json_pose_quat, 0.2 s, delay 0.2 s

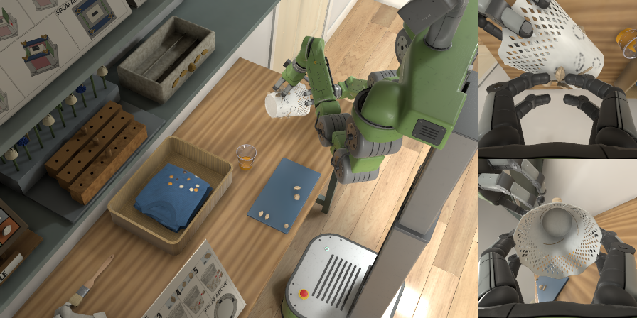R 437 -246 162, 57 81 14, 63 -32 -71, 112, tips 18 -65 147, 18 64 147, -18 64 147, -18 -62 147. L 489 -204 230, 36 -6 -93, 10 99 -2, 20, tips 18 18 131, 18 -18 131, -18 -18 130, -18 18 130. Base. Camera -22 1138 1606, 28 -55 -78, -87 -49 3
{"right": {"position": [0.437, -0.246, 0.162], "rotation": [0.581, -0.654, -0.052, -0.482], "gripper": 0.112, "thumb": [0.018, -0.065, 0.147], "index": [0.018, 0.064, 0.147], "middle": [-0.018, 0.064, 0.147], "ring": [-0.018, -0.062, 0.147]}, "left": {"position": [0.489, -0.204, 0.230], "rotation": [0.183, 0.048, 0.982, -0.020], "gripper": 0.020, "thumb": [0.018, 0.018, 0.131], "index": [0.018, -0.018, 0.131], "middle": [-0.018, -0.018, 0.130], "ring": [-0.018, 0.018, 0.130]}, "base": [0.000, 0.000, 0.000]}

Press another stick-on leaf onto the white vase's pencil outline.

{"right": {"rotation": [0.582, -0.653, -0.052, -0.482], "gripper": 0.097, "thumb": [0.018, -0.038, 0.150], "index": [0.020, 0.022, 0.148], "middle": [-0.016, 0.020, 0.148], "ring": [-0.016, -0.025, 0.148]}, "left": {"position": [0.488, -0.208, 0.231]}}
